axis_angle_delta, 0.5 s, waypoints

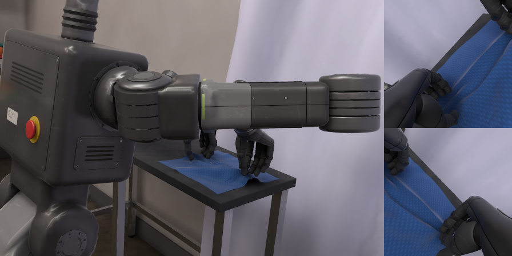R 449 -121 35, 0 0 -100, 98 20 0, 0, tips 16 37 123, 21 50 125, 5 49 124, -12 47 122, -28 49 109. L 449 61 15, 1 3 -100, -98 22 -1, 37, tips 16 -26 123, 21 -77 125, 4 -79 124, -13 -81 122, -27 -83 109. Base. Camera -380 -809 445, 65 71 -28, 75 -66 7

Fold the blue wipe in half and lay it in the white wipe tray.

right position: 0.0 0.0 0.0; thumb: 0.1 1.1 -0.4; index: -0.1 -1.0 -0.4; middle: 0.0 -0.1 -0.1; little: 0.0 0.0 0.0
left position: 0.0 0.1 -0.3; rotation: 0.71 0.70 -0.05 0.2; gripper: 0.0; thumb: 0.2 -2.5 -0.8; index: 0.0 2.3 -0.4; middle: 0.0 1.9 -0.2; ring: 0.0 1.8 0.0; little: 0.0 1.7 0.0
base: 0.0 0.0 0.0
